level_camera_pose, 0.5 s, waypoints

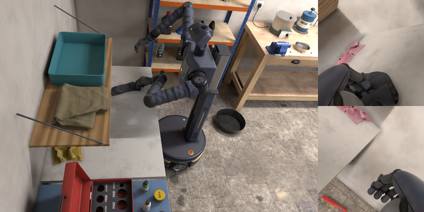R 16 1309 1834, -9 100 -2, -98 -9 -20, 55, tips 15 12 124, 21 82 125, 4 82 125, -13 82 122, -27 84 109. L 35 1381 1476, -33 94 9, 90 34 -27, 7, tips 16 -41 121, 21 -62 124, 5 -63 124, -13 -62 122, -28 -63 110. Base. Camera 2204, 10 73 68, 99 -13 0
R504827709491600498402491480055t500500500i500500500m500500500r500500500l500500500 L509845619467594509590534473007t500500500i500500500m500500500r500500500l500500500 B500500500

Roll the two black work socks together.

Rm500501500l500499500 L508846619467594509590534473011t499506503i500501501m500502500r500504500l500504500
